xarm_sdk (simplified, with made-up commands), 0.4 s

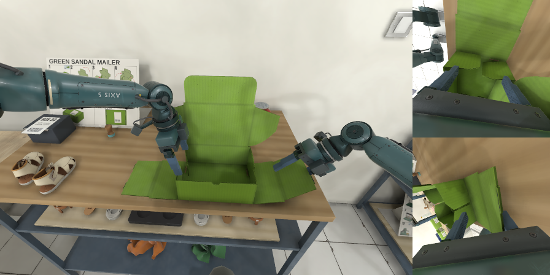R 522 -207 56, 4 66 -75, 0 -75 -67, 63. L 525 112 95, 0 -21 -98, 100 -1 0, 98. Base. Head 4 38. Camera 114 6 496, 79 6 -61, 7 -100 0
right.set_servo_cartesian([522.3, -206.5, 55.9, -138.3, -1.4, -1.4])
right.set_gripper_position(483)
left.set_servo_cartesian([524.6, 111.6, 95.4, 179.8, 12.0, 89.2])
left.set_gripper_position(759)
base.move(0.0, 0.0, 0.0)
head.move(4.1, 37.8)

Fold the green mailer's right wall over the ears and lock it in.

right.set_servo_cartesian([522.6, -159.6, 95.0, -139.7, -0.2, -0.4])
right.set_gripper_position(481)
left.set_servo_cartesian([522.8, 111.5, 85.6, 179.9, 11.8, 89.0])
left.set_gripper_position(761)
base.move(0.1, -0.1, 0.0)
head.move(4.0, 37.8)
